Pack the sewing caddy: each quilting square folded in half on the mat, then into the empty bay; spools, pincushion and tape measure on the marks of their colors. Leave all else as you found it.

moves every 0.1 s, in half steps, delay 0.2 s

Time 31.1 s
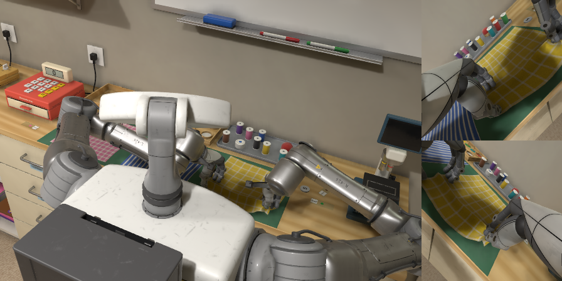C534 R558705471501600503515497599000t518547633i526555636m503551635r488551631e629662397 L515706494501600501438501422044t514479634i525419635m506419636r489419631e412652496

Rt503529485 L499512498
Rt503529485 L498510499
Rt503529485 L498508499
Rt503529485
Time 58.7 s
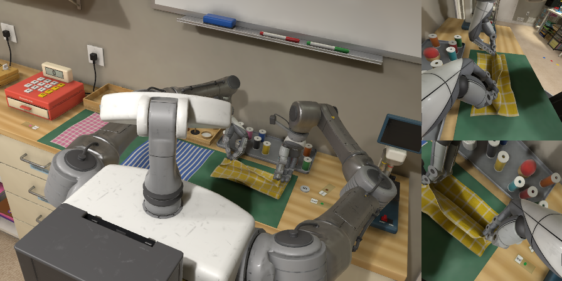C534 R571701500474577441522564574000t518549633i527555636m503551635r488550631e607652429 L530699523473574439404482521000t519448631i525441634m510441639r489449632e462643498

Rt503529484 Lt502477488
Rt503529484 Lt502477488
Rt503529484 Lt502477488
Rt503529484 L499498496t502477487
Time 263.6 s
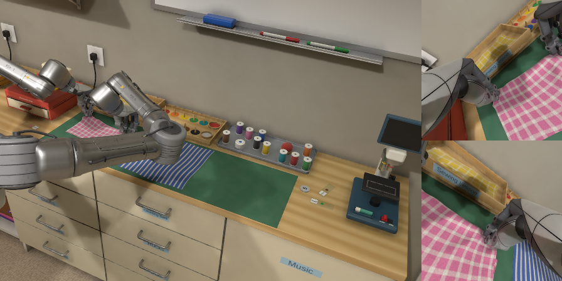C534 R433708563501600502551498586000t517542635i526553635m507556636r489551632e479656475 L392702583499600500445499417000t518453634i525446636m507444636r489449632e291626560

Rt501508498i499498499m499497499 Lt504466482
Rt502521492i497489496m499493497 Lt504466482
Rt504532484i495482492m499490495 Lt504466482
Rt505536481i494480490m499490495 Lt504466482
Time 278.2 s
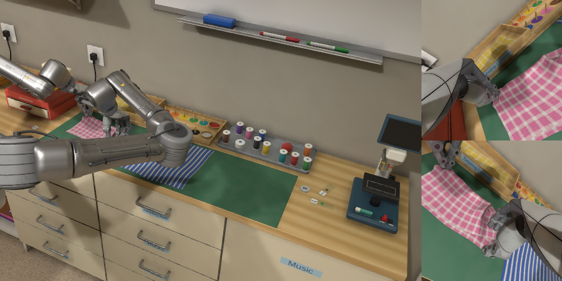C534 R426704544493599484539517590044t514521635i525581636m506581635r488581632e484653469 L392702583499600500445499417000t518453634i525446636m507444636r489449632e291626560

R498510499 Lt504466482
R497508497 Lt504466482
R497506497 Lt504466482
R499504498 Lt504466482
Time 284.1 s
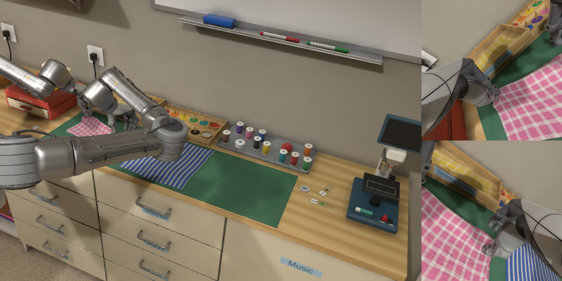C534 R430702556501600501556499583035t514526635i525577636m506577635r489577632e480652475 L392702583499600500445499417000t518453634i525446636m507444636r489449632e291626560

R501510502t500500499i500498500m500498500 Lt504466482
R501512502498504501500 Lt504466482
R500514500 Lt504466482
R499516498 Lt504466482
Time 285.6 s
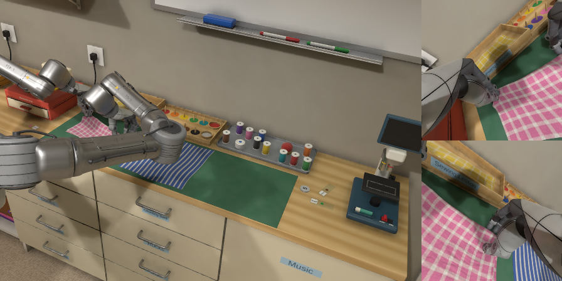C534 R430708557499600499558502581030t515526634i525573636m506573635r489572632e479655475 L392702583499600500445499417000t518453634i525446636m507444636r489449632e291626560

Ri500495500m500495500 Lt504466482
Rt501503500 Lt504466482
Rm500499499r500498500 Lt504466482
Rt501515495i499491497m500496498r500494500 Lt504466482
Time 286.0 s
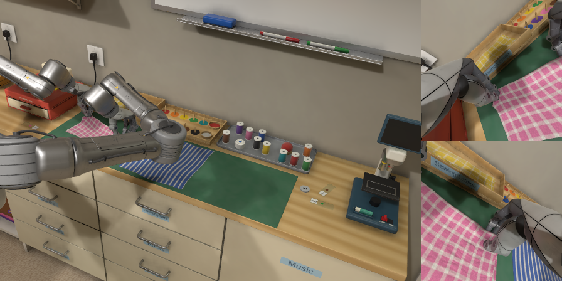C534 R430708557499600499558502581019t515532635i525567636m506567635r489567632e479655475 L392702583499600500445499417000t518453634i525446636m507444636r489449632e291626560

Rt502524491i498486495m500493497 Lt504466482
Rt502520493i499489496m500494498 Lt504466482
Rt500510497i499494498m500498500 Lt504466482
Rt499506498i499495498r500499500 Lt504466482
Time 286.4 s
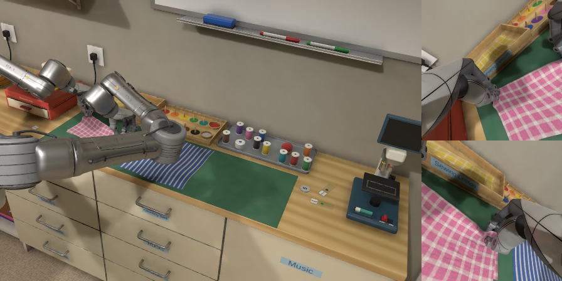C534 R430708557499600499558502581000t518544631i524560634m506562633r489561632e479655475 L392702583499600500445499417000t518453634i525446636m507444636r489449632e291626560

Rt499503499i499496499r500499500 Lt504466482
Rt499500500i500497499r500498500 Lt504466482
Rt499498501i500498500m500500501 Lt504466482
Rt499496502i500499500 Lt504466482
Rt499496502i500500501m500501501 Lt504466482
Rt499496501r500499500 Lt504466482
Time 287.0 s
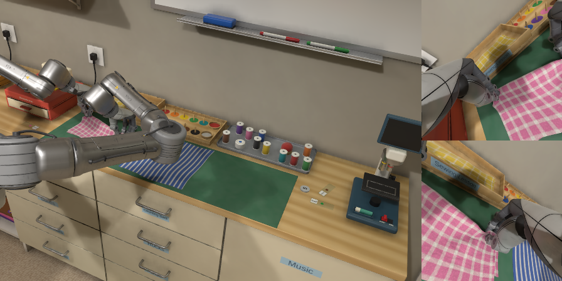C534 R430708557499600499558502581002t517543632i524560634m506562635r489559632e479655475 L392702583499600500445499417000t518453634i525446636m507444636r489449632e291626560

Rt499498501 Lt504466482
Rm500499500r500498500 Lt504466482
Lt504466482
Rt501509497i499495498m500496499 Lt504466482
Rt502521492i498488495m500493497 Lt504466482
Rt504532485i497482492m500491496 Lt504466482
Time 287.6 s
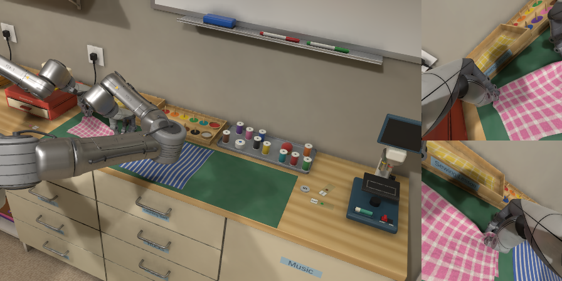C534 R430708557499600499558502581006t517539634i525560635m506562635r489557632e479655475 L392702583499600500445499417000t518453634i525446636m507444636r489449632e291626560

Rt503530486 Lt504466482
Rt503529486r500499500 Lt504466482
Rt503529485i498483492m500492496 Lt504466482
Rt503529485i498482492r500498500 Lt504466482
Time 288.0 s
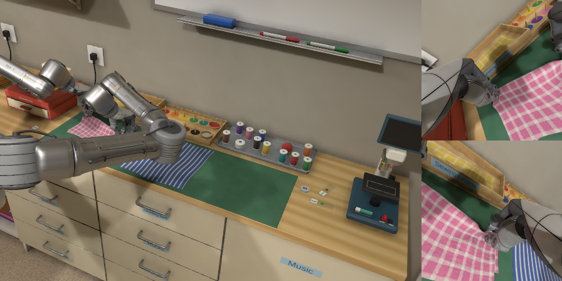C534 R430708557499600499558502581000t518544633i524559634m507559634r489556632e479655475 L392701583499600500445499417000t518453634i525446636m507444636r489449632e291626560

Rt503529485m499491496 Lt504466482
R499500498t503529486 Lt504466482
Rt503529486 Lt504466482
Rt503529486i496482492 Lt504466482
Rt503529486m500491496 Lt504466482
Rt503528486m500491496r500499500 Lt504466482
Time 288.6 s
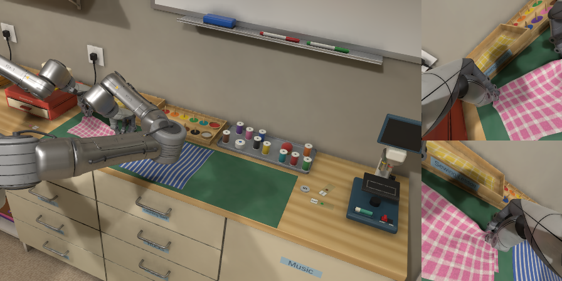C534 R430708557499600499558502581000t518546632i527558635m506558634r489554632e479655475 L392702583499600500445499417000t518453634i525446636m507444636r489449632e291626560

Rt503527486i491483493m500490496 Lt504466482
Rt503526486r500498500 Lt504466482
Rt503527486 Lt504466482
Rt503527486i492481491m500489495 Lt504466482
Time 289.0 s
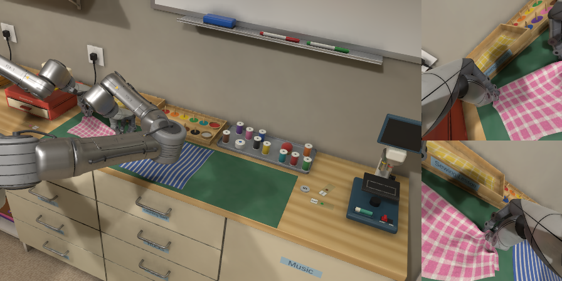C534 R430708557499600499558502581000t518548632i529557635m506558635r489553632e479655475 L392702583499600500445499417000t518453634i525446636m507444636r489449632e291626560

R499496498t503527486 Lt504466482
R499488498502498499500t503527486 L497496497501498498500t504466482
R499476498504494499500t503527486i498476490 L497494495503498497500t504466482
R499462498507488496500t503528486e507488494 L496488493505498497500t504466482
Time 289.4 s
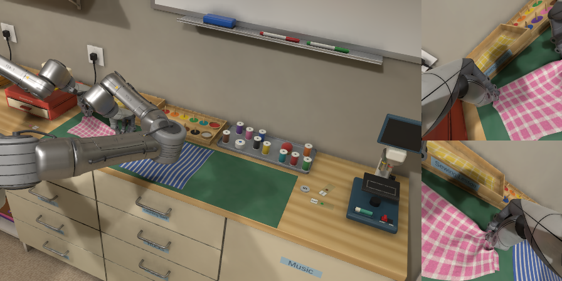C534 R430707557499600499558501582000t518548632i521561636m506556635r489552632e479655475 L391701583500600500445500416000t518453634i525446636m507444636r489449632e290626560

R499452498509486494500t503528486i499475489e510484491 L494480491507496496500t504466482
R500448500509484494500t503528486r500499500 L492472492509496496500t504466482
R498448501509482496500t503528485 L489466490509496494500t504466482e485484498
R500452500511482495500t503528485 L487460491509496494500t504466482
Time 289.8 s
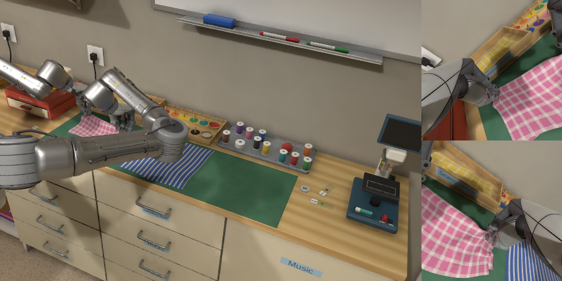C534 R431699557502600504551495586000t518548632i525561637m506557635r489552632e481650473 L391698582502600504447505416000t518453634i525446636m507444636r489449632e288626560

R498456501511482495500t503528485 L489458490509498496500t504466482
R500468500507486496500t503528485 L490464492507498496500t504466482
R500480500504492499500t503528485 L494476493t504466482
Rt503528485 L497488497t504468483
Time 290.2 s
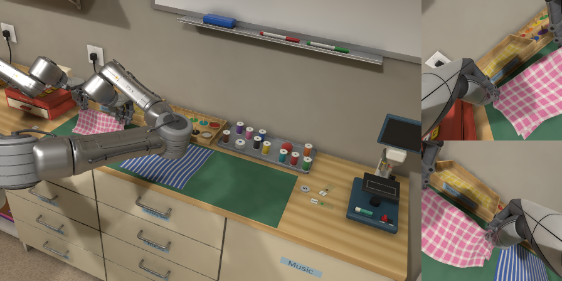C534 R431690558505599512539487591000t518548632i526560637m506557635r489551632e484646470 L389690581506599511449513415000t518451634i525445636m506450633r489449632e284622559

R499496498t503528485 Lt504468483
Rt503528485 Lt504468483
Rt503528485 L498498499502500499500t500499500i499503499m500495503r500496500
Rt503528485
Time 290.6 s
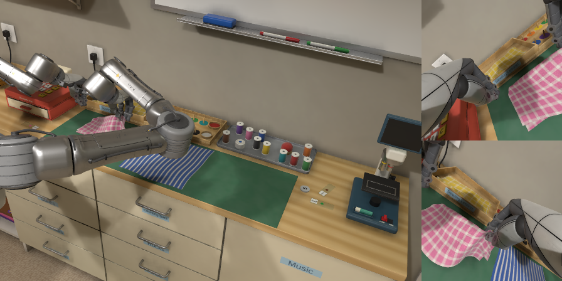C534 R431688558505599513537486592000t518548632i526560637m506557635r489551632e485645470 L388688580507599511449513415000t518451634i525445636m506451632r489449632e284621559

Rt503528485 Lt500501500i499502499
Rt503528485 Lt500501500i499502499m500496502
Rt503528485 Lt500500499m500497501
Rt503528485
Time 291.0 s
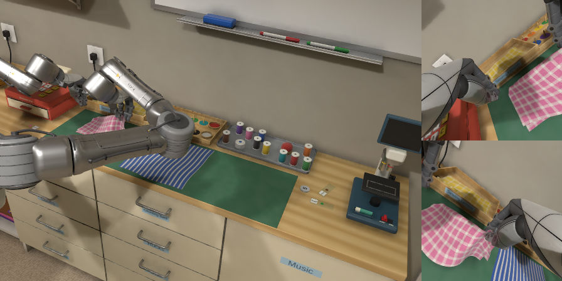C534 R431688558505599513537486592000t518548632i526560637m506557635r489551632e485645470 L388688581507599512449514415000t518453634i525443636m506449634r489445632e284622559

Rt503528485 Lt500499499
Rt503528485 Lt500498499i499504498
Rt503528485
R499500498t503528485 L500500494496498501500t500503500i500499500m500492502r500495500
R502500499t503528485 L501504489495498503500t497516501i501488501m500483503r500484501
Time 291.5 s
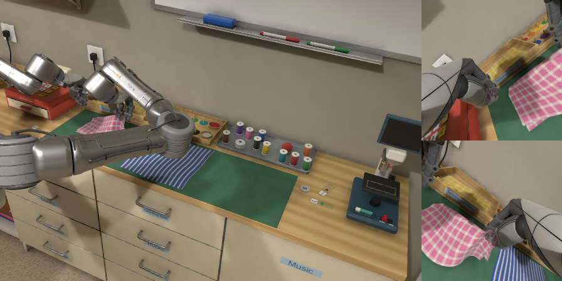C534 R431688558505599513537486592000t518548632i526560637m506557635r489551632e485645470 L388688581507599512449514415000t518453634i525443636m506449633r489445632e284622559

R504502501t503528485 L502508483491498506500t496523500i501482500m500469504r500480500
R507504502498500501500t503528485 L500514477487498507500t496524500i500481500m500479500r500479500
R509506504t503528485 L502516475486498508500i499485499m500486499r500487499
R511508503496500501500t503528485 L503518472486498508500t499507500
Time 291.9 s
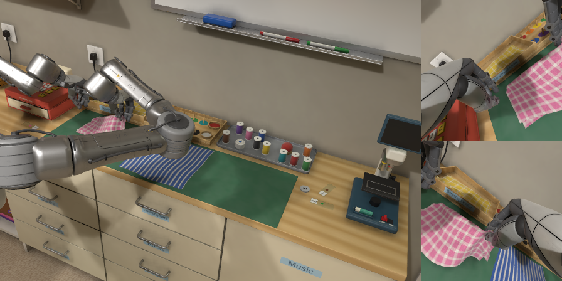C534 R431689558505599513537486592000t518548632i526560637m506557635r489551632e485646469 L388690578504600507450508414026t515470634i526430636m506426637r488428632e286621560

R511508503t503528485 L503520472486498508500m500498500
R511508503498500501500t503528485 L504522474486498508500m501500500
R511510503497500503500t503528485 L504522474487498507500t500499500
R512512505497500503500t503528485 L504522474487496507500m500501500e527500501
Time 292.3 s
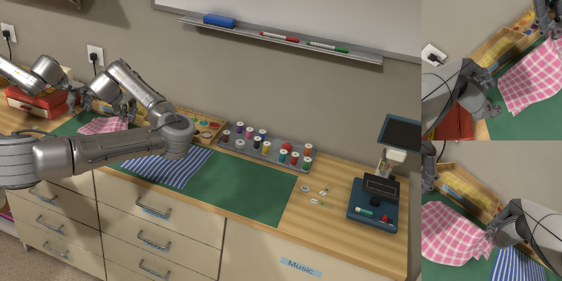C534 R434691560504599510537489592000t518548632i526560637m506557635r489551632e485646469 L389695571497600494452494413046t513480634i525419635m506418636r488418631e290621560

R512512505496500501500t503528485 L504524474487496507500
R512512505t503528485 L505526478489498507500
R509512504498500501500t503528485 L500530485
R505510503t503528485 L498530494498500501500
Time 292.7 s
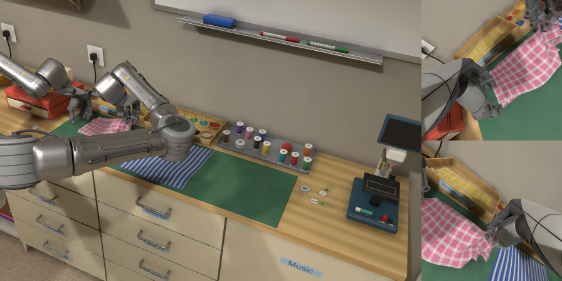C534 R437694561503600507537493593000t518548632i526560637m506557635r489551632e485647468 L390701566492599486454484412045t514480634i525419635m506419636r488418631e295622560

R502506501t503528485 L498524499
R502504499t503528485 L498516499
Rt503528485 L499508498
Rt503528485 L499502498
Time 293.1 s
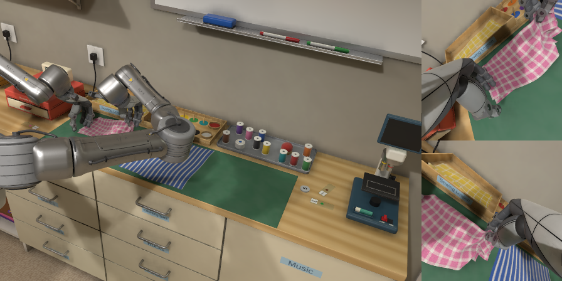C534 R438696561503600506537493593000t518548632i526560637m506557635r489551632e485648468 L390706565492598485455483413045t514480634i525419635m506419636r488418631e296626561

Rt503528485
Rt503528485
Rt503528485 Lm501499500
Rt503528485 L497500495
Rt503528485 L496500493
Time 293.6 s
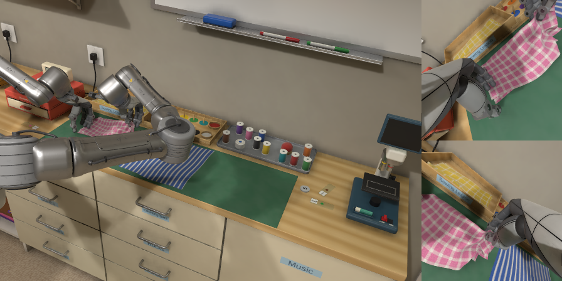C534 R438697561503600506537493593000t518548632i526560637m506557635r489551632e485648468 L390707565492599485455483413044t514480634i525419635m507419635r488418631e296626561

Rt503528485 L495502489
Rt503528485 L495502487
Rt503528485 L494502483i500501500m499500500
Rt503528485 L491502482
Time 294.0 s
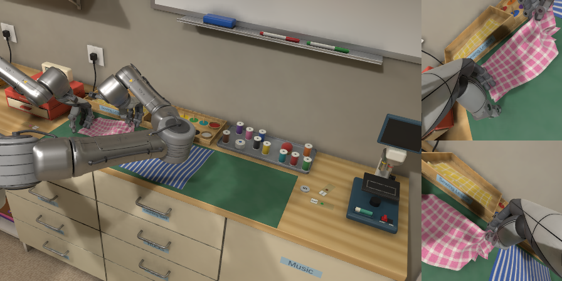C534 R438697561503600506537493593000t518548632i526560637m506557635r489551632e485648468 L389707564493599485455483412045t514480634i525418635m507418635r488418631e295627561

Rt503528485 L491502482i500502500
Rt503528485 L492502484
Rt503528485 L491502482
Rt503528485 L491502482i500502500
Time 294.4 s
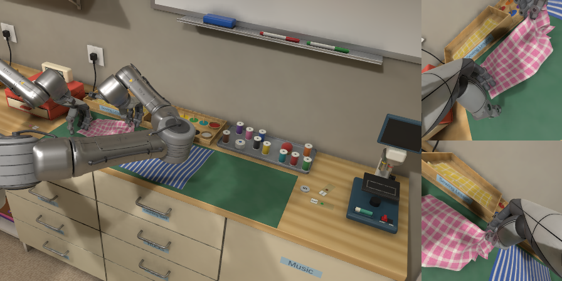C534 R438696561503600506537493593000t518548632i526560637m506557635r489551632e485648468 L388707560493599485455484412045t514480634i525418635m506418635r488418631e295627561

Rt503528485 L492502484
Rt503528485 L492502484e502496499
Rt503528485 L492502486m501501500
Rt503528485 L493502489
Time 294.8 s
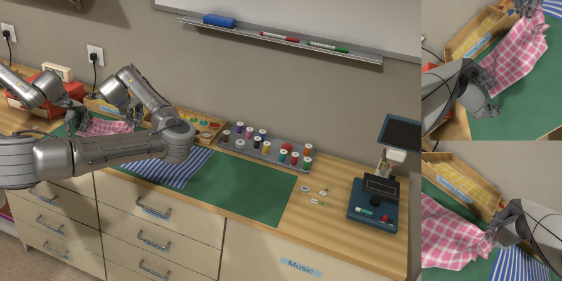C534 R438697561503600506537493593000t518548632i526560637m506557635r489551632e485649468 L387707557493599485454484412045t514480634i525419635m506419635r488418631e294626561

Rt503528485 Li500502500
R498498501t503528485
Rt503528485 Lm499499500
Rt503528485
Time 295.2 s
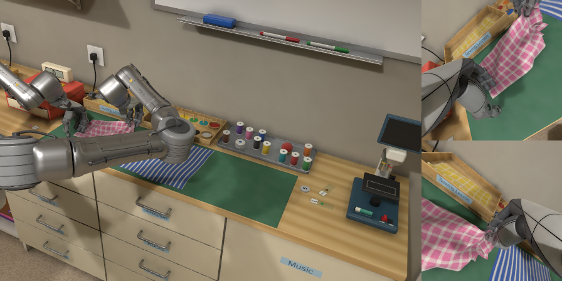C534 R438696562503600506537493593000t518548632i526560637m506557635r489551632e485649468 L386707557493599485454484413044t514480634i525419635m507419635r488418631e294626561

Rt503528485
Rt503528485 L499500496
Rt503528485 L499492496
Rt503528485 L497482497
Rt503528485 L501468504i500499500
Rt503528485 L505460513504502499500
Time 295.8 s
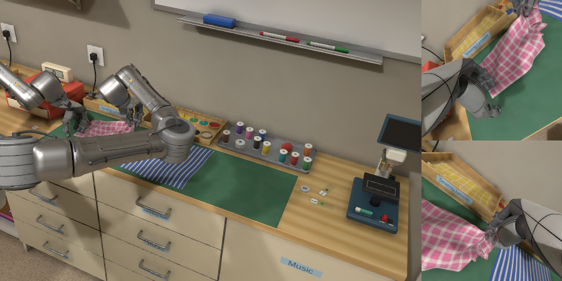C534 R438697562503600506537493593000t518548632i526560637m506557635r489551632e485649468 L386706557492599485455483413044t514480634i525420635m506419635r488418631e294625560

Rt503528485 L511460526507504496500
Rt503528485 L518468537509504496500
Rt503528485 L522480546511504495500
Rt503528485 L525490547513504493500e513506501
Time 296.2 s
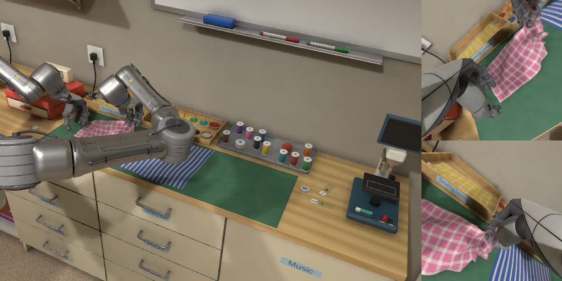C534 R438696562503600506537493593000t518548632i526560637m506557635r489551632e485649468 L388698561494599488453487413044t514480634i525419635m506419635r488418631e293621560

Rt503528485 L525496549512502491500e511510501
Rt503528485 L527498549513502493500
Rt503528485 L526502545509502496500
Rt503528485 L527504539505502497500
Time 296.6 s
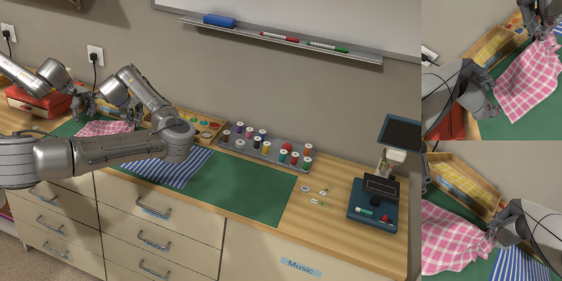C534 R438697562503600506537493593000t518548632i526560637m506557635r489551632e485649468 L394696572498600497450496413044t514480634i525419635m506419635r488418631e296622560

Rt503528485 L522508527
Rt503528485 L515512517
Rt503528485 L506508509
Rt503528485
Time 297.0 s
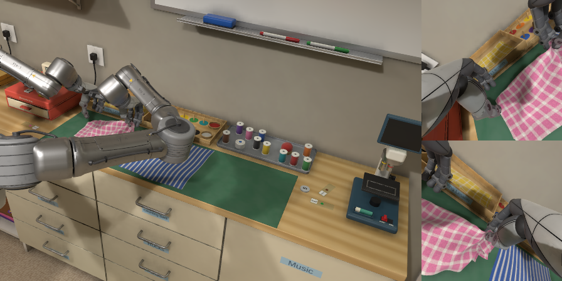C534 R438697562503600506537493593000t518548632i526560637m506557635r489551632e485648468 L400698580499600500449499414044t514480634i525419635m506419635r488418631e299625560

Rt503528485
Rt503528485
Rt503528485 Li500501500m500501500r500501500
Rt503528485 L498500499t501496500i500505500m500505500r500504500
